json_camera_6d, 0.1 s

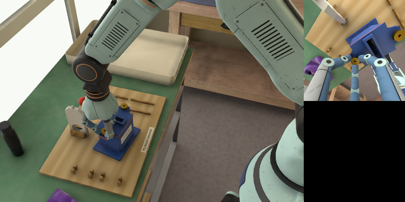R -137 85 872, 0 69 72, 100 2 -1, 18, tips 0 -17 146, 15 11 146, -13 10 145. Base. Camera 814, 1 -69 -72
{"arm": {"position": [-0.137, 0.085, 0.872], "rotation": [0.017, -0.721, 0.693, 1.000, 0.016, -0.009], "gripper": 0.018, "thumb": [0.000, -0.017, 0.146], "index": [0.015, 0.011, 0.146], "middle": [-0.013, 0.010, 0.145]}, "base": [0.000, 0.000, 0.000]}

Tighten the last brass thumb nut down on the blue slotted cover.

{"arm": {"position": [-0.139, 0.085, 0.872], "rotation": [-0.300, -0.689, 0.660, 0.954, -0.211, 0.214], "gripper": 0.024, "thumb": [0.000, -0.020, 0.146], "index": [0.018, 0.012, 0.146], "middle": [-0.016, 0.012, 0.145]}, "base": [0.000, 0.000, 0.000]}
